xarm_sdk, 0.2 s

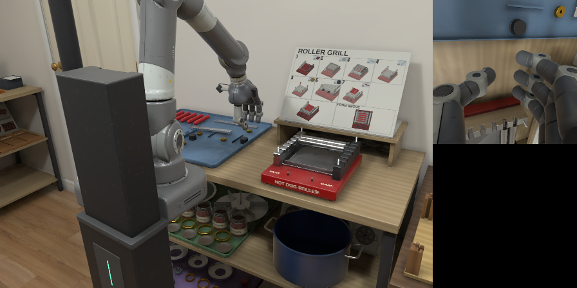R 551 30 133, 32 1 -95, 95 6 32, 26, tips 0 -26 176, 30 24 178, 0 24 178, -30 24 178. Base. Camera -592 -725 620, 72 58 -39, 61 -79 -5
arm.set_servo_cartesian([550.8, 29.9, 133.1, 161.5, 0.4, 93.5])
arm.set_gripper_position(147)
arm.move_thumb(0.0, -26.0, 176.1)
arm.move_index(30.3, 23.7, 178.3)
arm.move_middle(0.0, 23.7, 178.4)
arm.move_ring(-30.3, 23.7, 178.0)
base.move(0.0, 0.0, 0.0)

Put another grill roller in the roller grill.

arm.set_servo_cartesian([542.2, 93.1, 126.4, 165.3, 0.3, 93.5])
arm.move_thumb(0.0, -25.9, 176.1)
arm.move_index(30.3, 23.8, 178.2)
arm.move_middle(0.0, 23.2, 178.3)
arm.move_ring(-30.3, 23.4, 178.1)
